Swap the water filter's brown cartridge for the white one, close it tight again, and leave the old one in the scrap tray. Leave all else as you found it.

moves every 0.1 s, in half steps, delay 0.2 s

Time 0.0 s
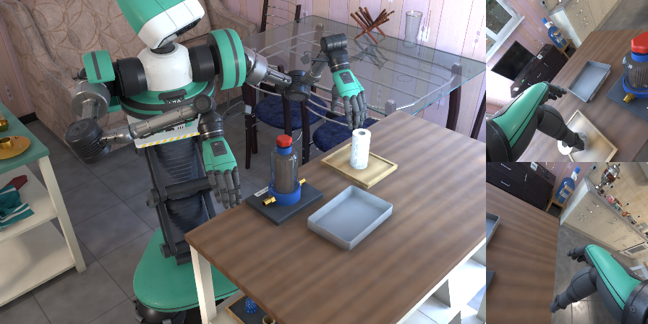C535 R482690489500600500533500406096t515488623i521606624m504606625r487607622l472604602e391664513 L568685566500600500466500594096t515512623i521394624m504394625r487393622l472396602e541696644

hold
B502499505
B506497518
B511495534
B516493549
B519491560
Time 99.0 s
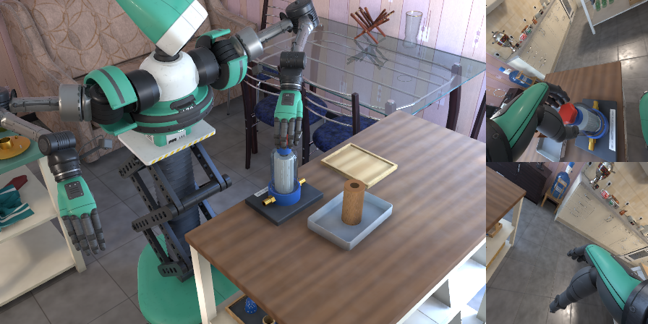C535 R404690453501600500544500410096t515488623i521606624m504606625r487607622l472604602e326643528 L520686538500600500506500600055t515488624i521419625m504418625r487418622l472416610e544632644

L500500496501400498500
L503498495501394498500
L503498495501390498500
L504498497501388498500e465436388
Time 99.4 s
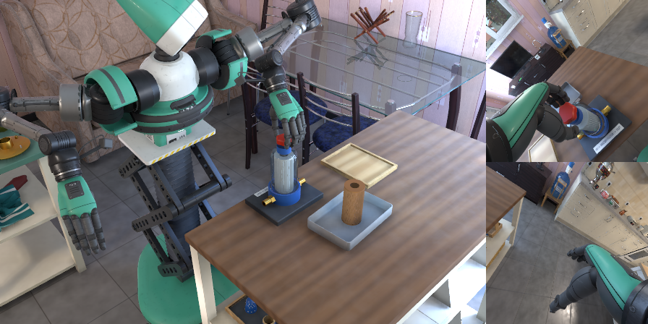C535 R404690453501600500544500410096t515488623i521606624m504606625r487607622l472604602e326643528 L520685538499600500440499580055t515488624i521419625m504418625r487418622l472416610e544624631

L504498497501388498500
L505498498503390499500e454460396
L503500499503390499500e453470407
L504498502503388499500
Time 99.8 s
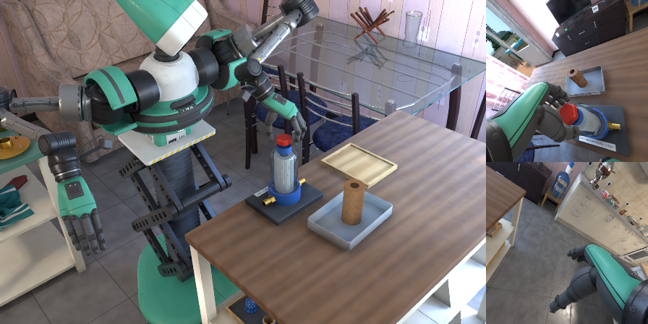C535 R404690453501600500544500410096t515488623i521606624m504606625r487607622l472604602e326643528 L521685537499600499402500520055t515488624i521419625m504418625r487418622l472416610e538615614

L504500502503388499500e458486432
L504500502502390501500e457484443
L502498501502390501500e454480454
L501498503502418501500e458480468
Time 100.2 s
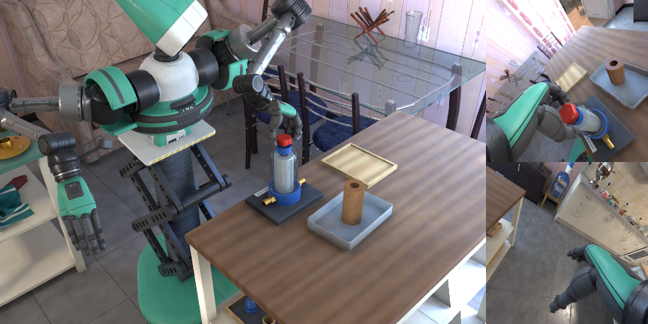C535 R404690453501600500544500410096t515488623i521606624m504606625r487607622l472604602e326643528 L522686537500600499419500442055t515488624i521419625m504418625r487418622l472416610e530611597

L500498500502462501500
L500498500
hold
Lt500499500i500501500r500501500l501499500
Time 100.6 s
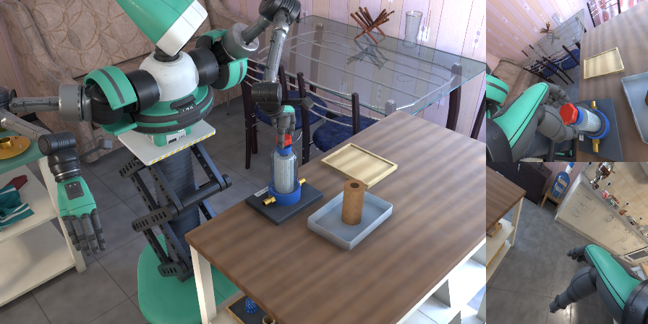C535 R404690453501600500544500410096t515488623i521606624m504606625r487607622l472604602e326643528 L522685537500600500465500407055t515488624i521419625m504418625r487418622l472416610e522607590

L500500500500502500500t500493500i500506500m500506500r500506500l501505500
L500500500500504500500t500488500i500512500m500511500r500512500l500511500
L500500500500508500500t500489500m500512500r500511500
L500500500498514499500t500494500i500503500m500501500r500505500
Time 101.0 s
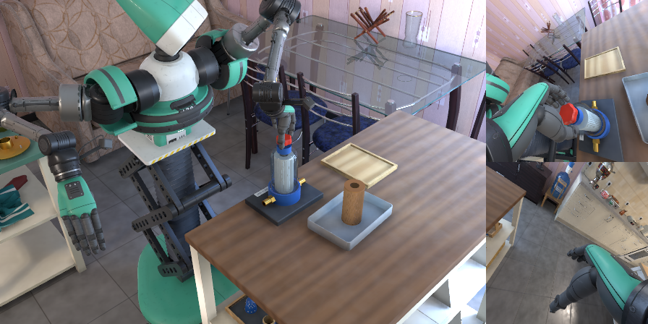C535 R404690453501600500544500410096t515488623i521606624m504606625r487607622l472604602e326643528 L522685537500600501464500407052t515487624i521420625m504419625r487420622l473417610e522607590

L498500499498536499500t501482495i499507498m500503498
L496500498500570500500t503467488i499516495m500507497e495484522
L496500498500590500500t503461484i499520494m501511497
L496498500500598500500t502464485i499521494m501511497
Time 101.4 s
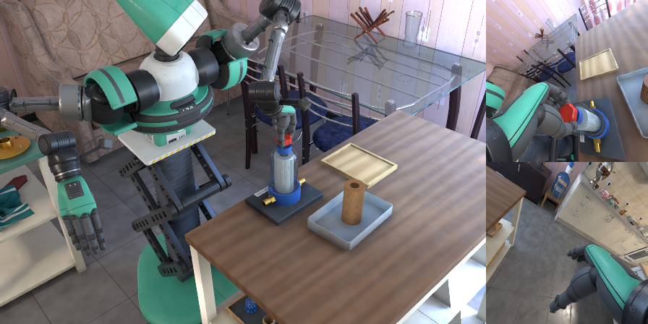C535 R404690453501600500544500410096t515488623i521606624m504606625r487607622l472604602e326643528 L522685537500600500451500413037t516478624i521428625m504425625r487429622l472427610e522607592

L496498503500598500500t502463485i499524493m501515496r500503500l500503500e536502558
L498500504500598500500e554524566
L498500504500598500500e561536574
L498500504498598499500t501465486i500522494m501513496
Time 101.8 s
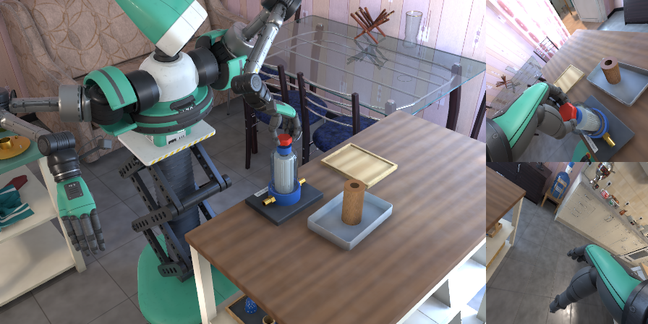C535 R403690453501600500544500410096t515488623i521606624m504606625r487607622l472604602e326643528 L521685536500600500406500465034t517475624i521427625m504425625r487429622l472427610e526605601

L498500504498598499500t500468488i500520495m501512497e553548590
L498500504500598500500t499470489i500519495m501511497
L500500504499598502500t499473491i499518496
L500502504499598502500t498474492i499517496m501511497
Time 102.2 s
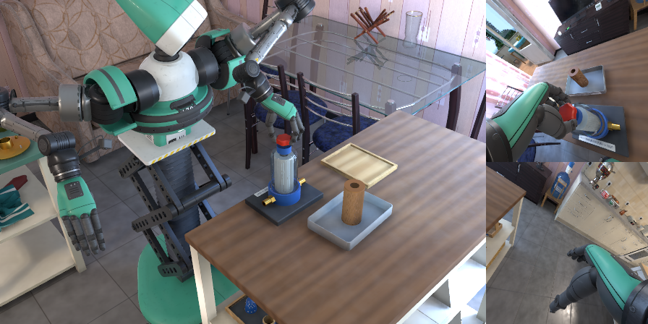C535 R404690453501600500544500410096t515488623i521606624m504606625r487607622l472604602e326643528 L520685537500600501410500544034t517476624i521428625m504426625r487432622l472430610e540616623

L500502504500598500500t498476492i499516496m501510497
L500502504500598500500t499477493i500515497
L502502505499596502500t499478494i500514497m501509498
L503502504498596504500t500477493
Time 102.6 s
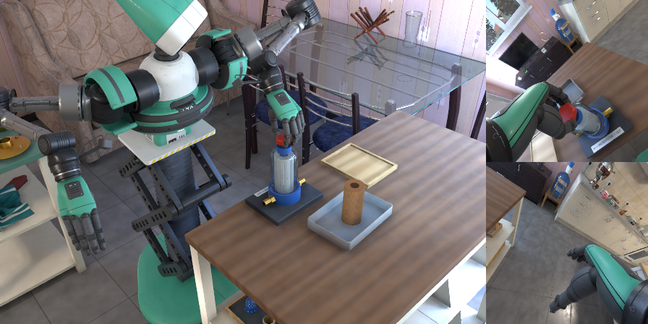C535 R404690453501600500544500410096t515488623i521606624m504606625r487607622l472604602e326643528 L520685538501600501454499589035t515476624i521428625m504426625r487432622l472430610e545628637

L503500504499596502500t501476493m500510498
L504500504499596502500
L505502503499598502500t502474492i499514496m500510497
L506502501499598502500i499515496
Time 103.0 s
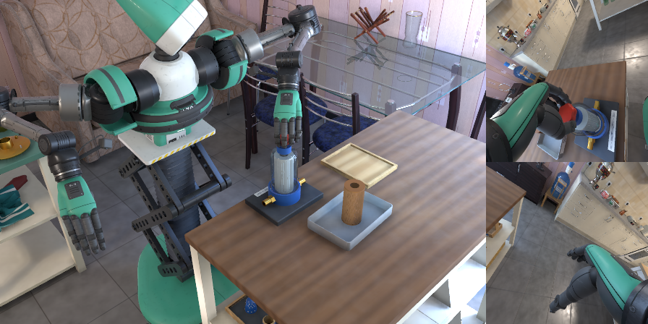C535 R404690453501600500544499410096t515488623i521606624m504606625r487607622l472604602e326643528 L520685539501600501524499597035t514477624i522429625m504425625r487432622l472430610e546638644

L506500501501598503500
L504500500502598501500t501473491m501510497e510500422
L504500500502598501500
L504500500502600501500e500496408
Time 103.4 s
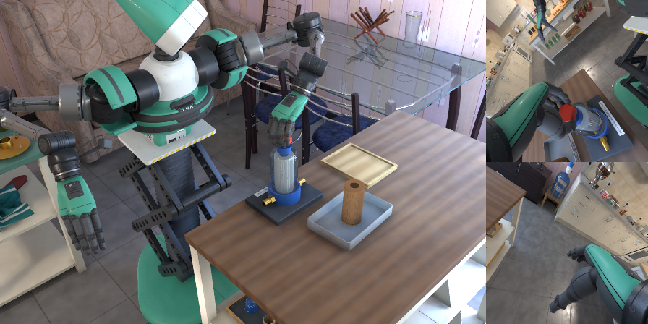C535 R404690453501600500544499410096t515488623i521606624m504606625r487607622l472604602e326643528 L521686539501600500587500550035t515477624i522429625m504426625r487432622l472430610e550641629

L504500497502600501500
L504500497502598501500t501472491i499516496m500511497e488498409
L502500496500598500500e481486414
L502500496500598500500
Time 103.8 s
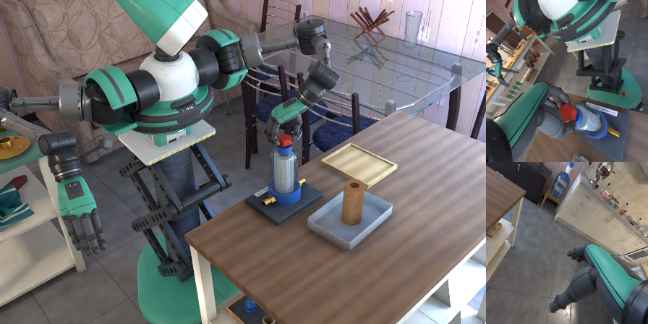C535 R404690453501600500544500410096t515488623i521606624m504606625r487607622l472604602e326643528 L522686539500600499598500479035t515476624i522429625m504425625r487432622l472430610e549640611

L502500496503598499500e474488427
L500500496503600499500t502473492e468470439
L497500496501600498500e461442453
L497500496501598498500t502474492i499515496e457432465
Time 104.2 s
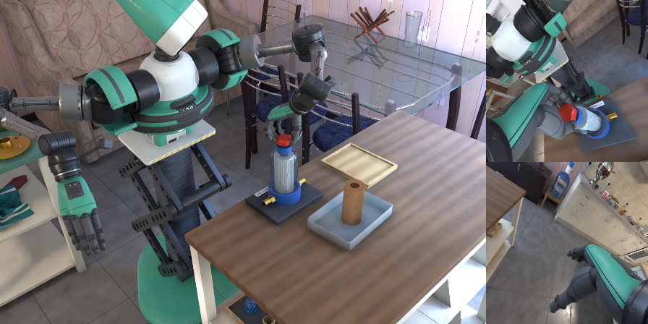C535 R404690453501600500544500410096t515488623i521606624m504606625r487607622l472604602e326643528 L523686538499600499567500426034t514476624i522429625m504426625r487432622l472430610e546638599

L498500499501576498500e465444480
L500500500503538499500
hold
hold
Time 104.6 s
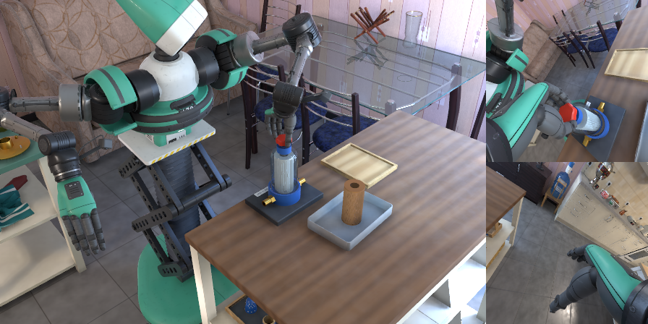C535 R404690453501600500544500410096t515488623i521606624m504606625r487607622l472604602e326643528 L522686538500600499506500400035t516477624i522429625m504426625r487432622l472430610e538627592

L499500502500498500500t500480495i499511498m501507498
L499500502500494500500t500493499i500504500m500502500
L498500504500486500500t500501500i500499500m500499500r500499500l500499500
L500500504500472500500t500501500i500499500m500499500r500498500l500498500
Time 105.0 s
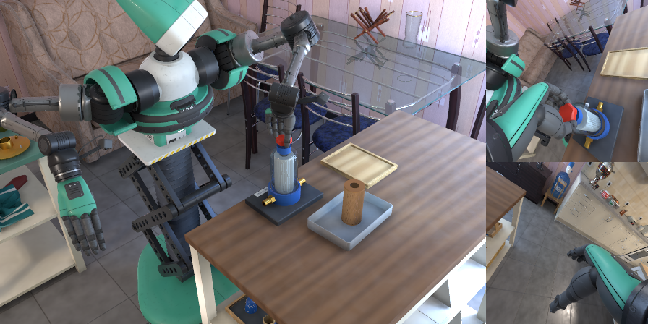C535 R404690453501600500544500410096t515488623i521606624m504606625r487607622l472604602e326643528 L522686538500600500503500400035t516477624i522429625m504426625r487432622l472430610e537626591

L498500504500438500500t500501500i500498500m500498500r500497500l500497500e510504516
L498500504500406500500t501501500i500497500m500497500r500497500l500497500
L500500504500392500500t501505500i500494500m500495500r500493500l500493500e523504548
L499500506499390502500t501508500i499491500m500493500r500489500l500489500
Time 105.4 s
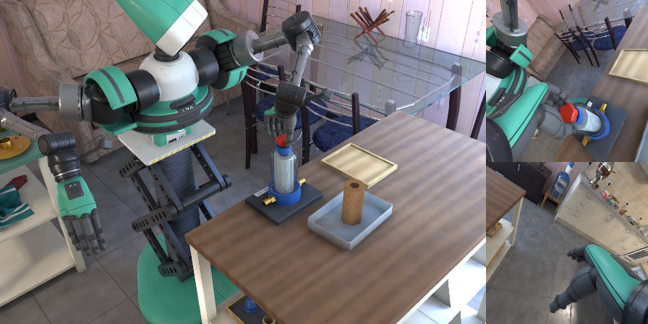C535 R404690453501600500544500410096t515488623i521606624m504606625r487607622l472604602e326643528 L522686538500600500527500404040t515481624i522427626m504424625r487430622l472428610e538627593

L496498504499390502500t500507500i499494500m500496500l501492500e533516582
L496498503500388500500t499503500m500499500l501495499e535532590
L496498503500388500500e532540597
L496498503499388502500
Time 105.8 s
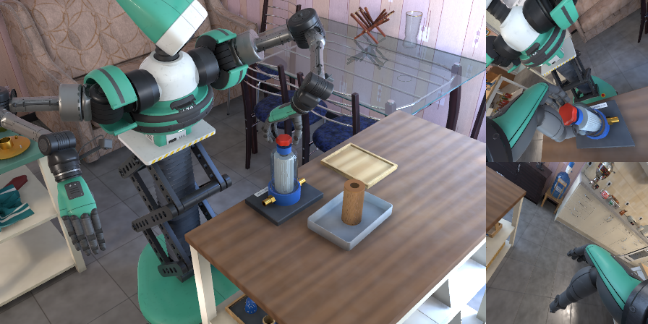C535 R404690453501600500544500410096t515488623i521606624m504606625r487607622l472604602e326643528 L522686539501600500593500462055t516488624i521419626m504418625r487419622l472417610e546631610

L496498500497388501500
L496496500497390501500e496506601
L494498499497392501500
L495498497498394499500e484492572
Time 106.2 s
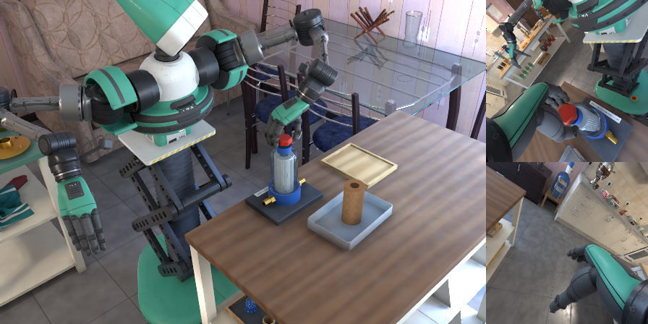C535 R404690453501600500544500410096t515488623i521606624m504606625r487607622l472604602e326643528 L521686539501600501594499533054t515488624i521419626m504419625r487418622l473416609e548635626

L496498496498402499500
L497498496497410501500
L496498498497414501500e489490521
L499498497500414500500e499498502
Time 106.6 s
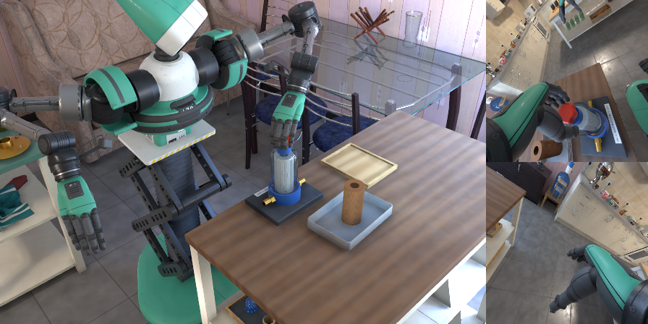C535 R404690453501600500544500410096t515488623i521606624m504606625r487607622l472604602e326643528 L520686538500600501537499593054t515488624i521419626m504419625r487418622l473416609e545633644

L500498496501414498500e507502477
L500498496499408497500
L500498496499400497500
L501496494501394498500
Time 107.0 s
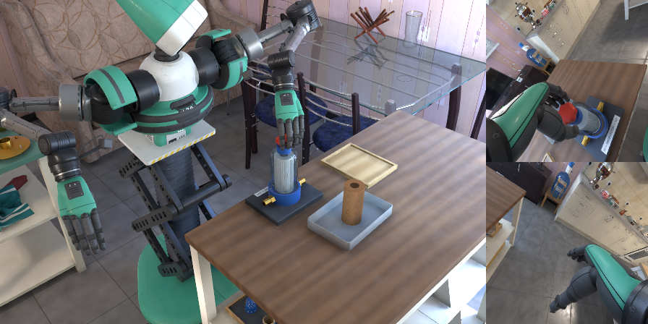C535 R404690453501600500544500410096t515488623i521606624m504606625r487607622l472604602e326643528 L520686538499600501482499598054t515488624i521419626m504419625r487418622l473416609e545633643

L503498495501392498500
L503498495502390496500e467438387
L504498497502388496500
L503498499502388496500e451454397
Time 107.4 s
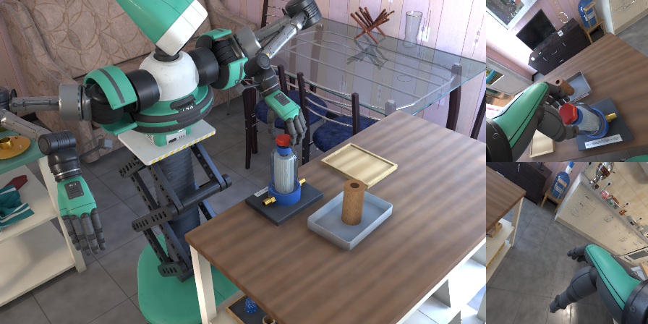C535 R404690453501600500544500410096t515488623i521606624m504606625r487607622l472604602e326643528 L520686537498600500419499558054t515488625i521419626m504419625r487418622l473416609e543622626

L503498499503390499500
L504496500503390499500e462486420
L504498502503390499500e458484432
L504498502503392499500e454480445
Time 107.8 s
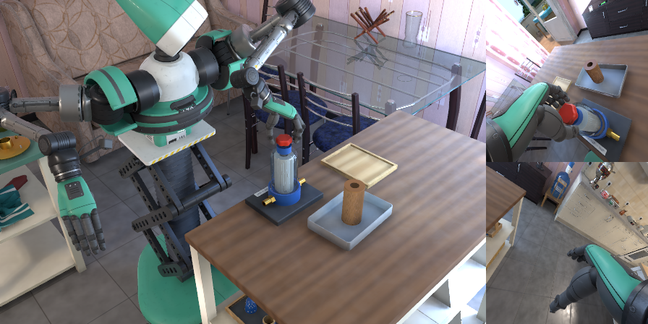C535 R404690453501600500544500410096t515488623i521606624m504606625r487607622l472604602e326643528 L521686537499600500405499470054t515488625i521419626m504419625r487418622l473416609e533612600

L502498501500398500500e459484457
L500498500500418500500e457478469
L502498501500456500500
hold
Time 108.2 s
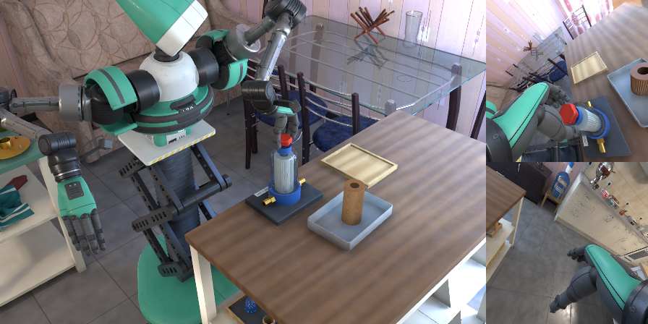C535 R404690453501600500544500410096t515488623i521606624m504606625r487607622l472604602e326643528 L522686537500600500454500411054t515488625i521419626m504419625r487418622l473416609e523608591

Le496498498
hold
hold
L500498500500502500500t500494500i500504500m500505500r500505500l500506500
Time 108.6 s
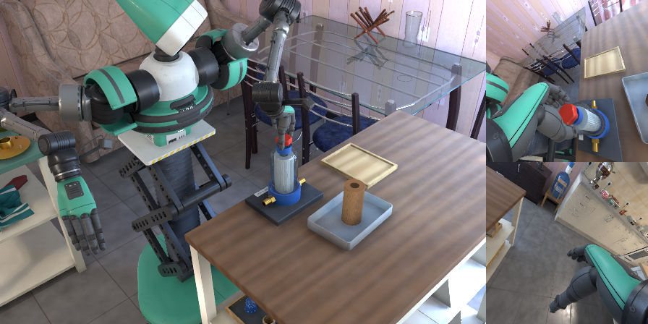C535 R404690453501600500544500410096t515488623i521606624m504606625r487607622l472604602e326643528 L522686537500600500464500407054t515488624i521419626m504419625r487418622l473416609e522607591

L500498500500504500500t500489500i500510500m500510500r500510500l500511500
L500500500500510500500t500488500i500512500m500511500r500511500l500511500
L500500500500520500500t501490498i500505499m500503499r500505500l500504500
L498500499500550500500t502478494i499509498m500505498r500502500l500501500
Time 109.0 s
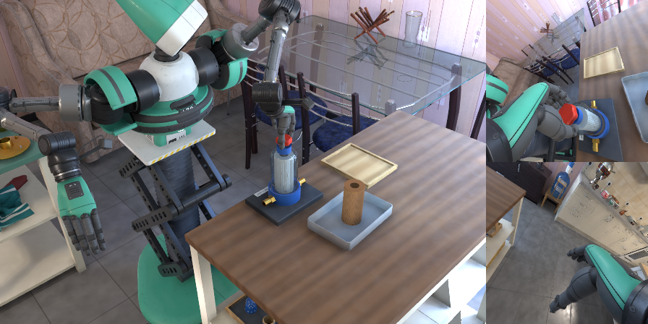C535 R404690453501600500544500410096t515488623i521606624m504606625r487607622l472604602e326643528 L522686537500600500462500407041t515481625i521425626m504425626r487425622l473424609e522607591

L496500498500580500500t503463486i499517495m501509496e500484527
L496500498500596500500t502461484i499519494m501511496
L497500501500598500500t502461484i500523493m501515496r500502500l500502500e526496551
L496500503500598500500r500504500l500504500e543510562
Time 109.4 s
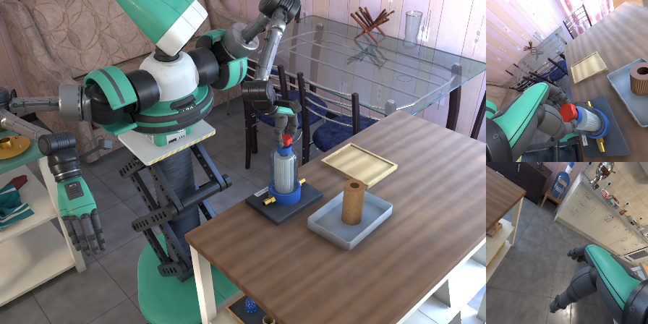C535 R404690453501600500544500410096t515488623i521606624m504606625r487607622l472604602e326643528 L522686537500600500433500426035t517476624i521427625m504426625r487429622l473427609e522605594

L498500504500598500500m501516496r500503500e559530570
L498500504498598499500t501464486i498521494m501515496
L498500504497598501500t500467487i498519495m500514496
L498500504500598500500t500470490i499516496m500512497e559560592
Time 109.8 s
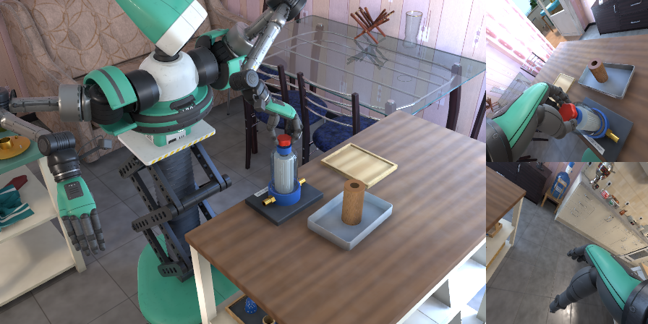C535 R404690453501600500544500410096t515488623i521606624m504606625r487607622l472604602e326643528 L521686536500600501401500490034t517476624i522428625m504426625r487432622l473430609e530607606

L498500504500598500500t499473491i499515496m500511497
L500502504499598502500t499476493i499514497m501511497
L500502504497598501500t498478493i499513497m501510497e525568598
L500502504497598501500i500512497
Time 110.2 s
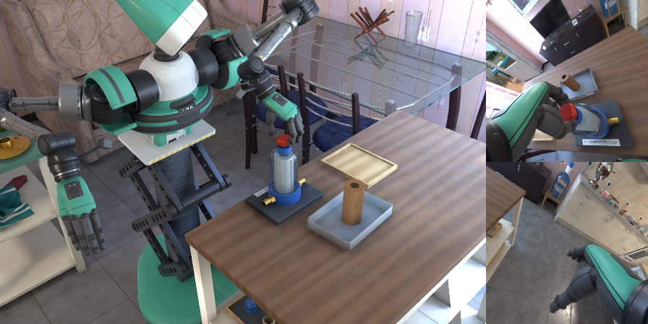C535 R404690453501600500544500410096t515488623i521606624m504606625r487607622l472604602e326643528 L520686537500600501419500558034t516476624i521428625m503426625r487432622l473431609e541618625

L500502504500598500500
L502500505499598502500t500474492i500514497m501511497
L503500504499596502500t501469489i499517495m501513496
L503500504499596502500t501468488i499518495
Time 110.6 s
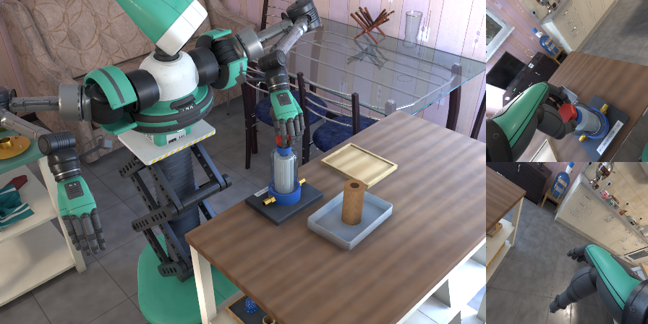C535 R404690453501600500544500410096t515488623i521606624m504606625r487607622l472604602e326643528 L520686538501600501478499597035t515476624i521428625m504426625r487432622l473431609e545632641

L504500502499596502500
L504500502499598502500t501468489
L504500502499598502500
L504500500501598503500t501469489i499517496
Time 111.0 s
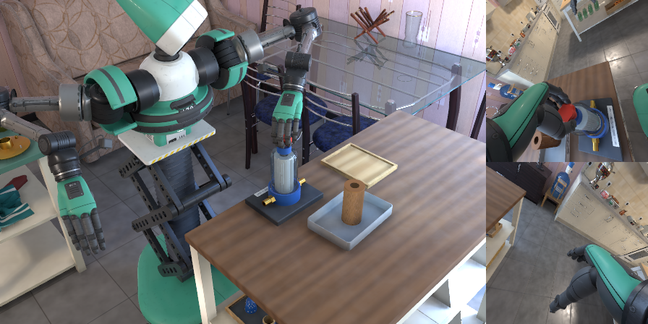C535 R404690453501600500544499410096t515488623i521606624m504606625r487607622l472604602e326643528 L520686539501600500554499584034t515476624i521428625m504426625r487432622l473431609e548640639

L504500500501600503500t501471490i499516496e509502415
L505500498502600501500t501472491i499515497m501512497
L504500497500598500500t501473492e497494409
L504500497500598500500t500474492i499514497
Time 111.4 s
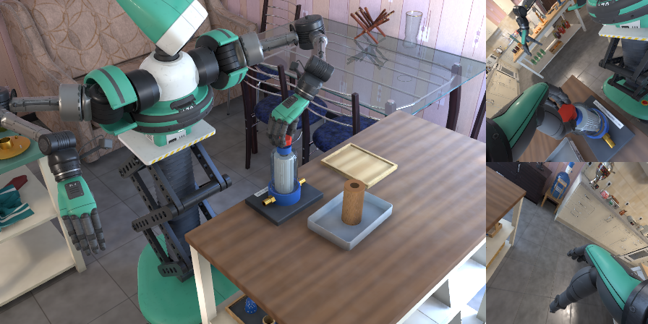C535 R404690453501600500544500410096t515488623i521606624m504606625r487607622l472604602e326643528 L521686539500600500594500535034t515476624i521428625m504425625r487432622l473431609e550641628

L502500496502598501500t500475493e484490411
L502500496503598499500t500477493i500513497m500511497e478486415
L502500496503600499500
L500500496500600500500t500478494i500512497e475484434
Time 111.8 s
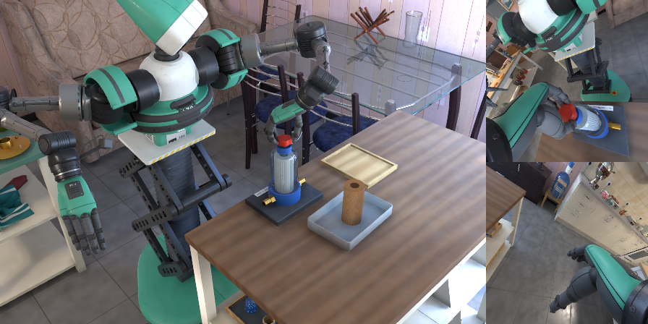C535 R404690453501600500544499410096t515488623i521606624m504606625r487607622l472604602e326643528 L522686539500600499593500464035t515476624i521428625m504425626r487432622l473431609e548640609

L499500497500598500500t500477493i499512497e467458450
L499500497501598498500t500476493i499513497e458434459
L499500497503594499500t500475492e458436468
L498500499503562499500t500473492i499513497m501511497
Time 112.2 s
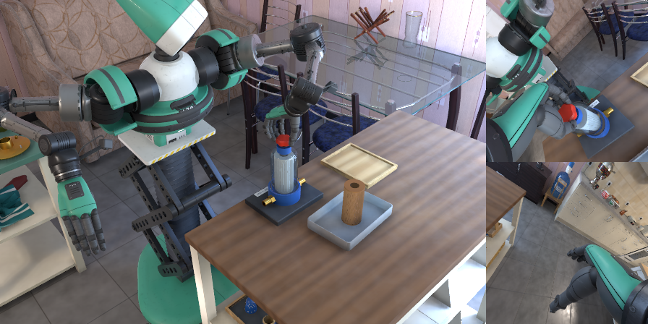C535 R404690453500600500544500410096t515488623i521606624m504606625r487607622l472604602e326643528 L523686538499600499537499407035t515477624i521428625m504426625r487432622l473431609e541631594

L497500501501524498500
hold
hold
L498500504500496500500t500479494i500511498m501509498
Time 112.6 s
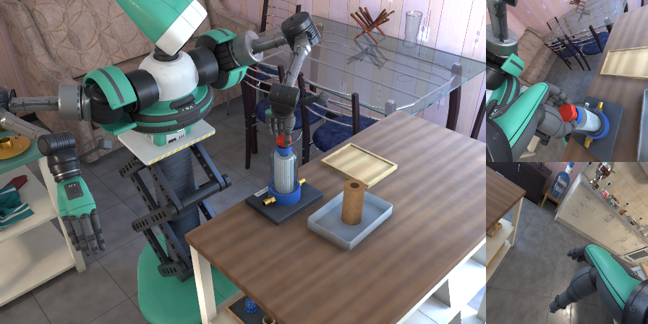C535 R404690453501600500544500410096t515488623i521606624m504606625r487607622l472604602e326643528 L523686537500600500502500400035t515477624i521428625m504426625r487432622l473431609e538627592

L498500504500488500500t500492498i500504499m500503499
L498500504502472501500t500501500i500499500m500499500e502500505
L499500506502452501500i499498500r500498500l500498500
L497500505500424500500t500501500i499498500m500498500r500497500l500497500e512502524
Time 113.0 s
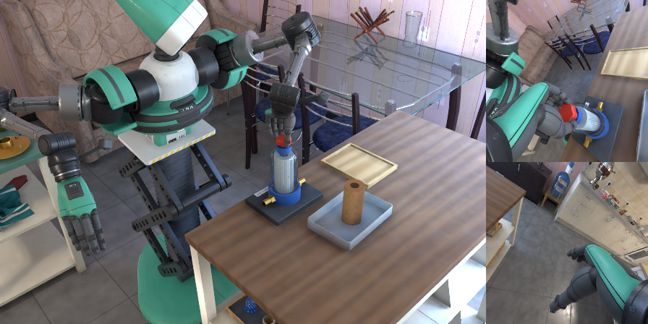C535 R404690453501600500544500410096t515488623i521606624m504606625r487607622l472604602e326643528 L523686538500600500505500400036t515477624i522429625m504426626r487432622l473431609e538627592

L497500505500402500500t501500500i500497500m500497500r500496500l500496500
L499500506500390500500t501504500i500495500m500495500r500494500l500494500e524502555
L499500506499388502500t501509500i500492500m500493500r500489500l500489500
L496498503499388502500i500494500m500496500e536530583
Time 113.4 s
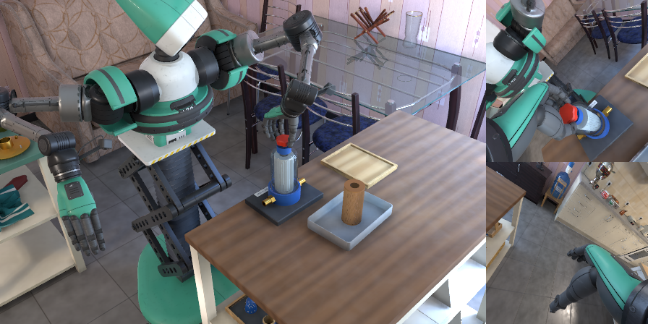C535 R404690453501600500544500410096t515488623i521606624m504606625r487607622l472604602e326643528 L522686538501600500562500422042t514481624i521425625m504423626r487429622l473427609e542627600

L495498502501388503500t500504500i500497500m500499500l500493500
L496500503499386502500e525532602
L497500501499386502500t500499500l500499500
L496498500499388502500
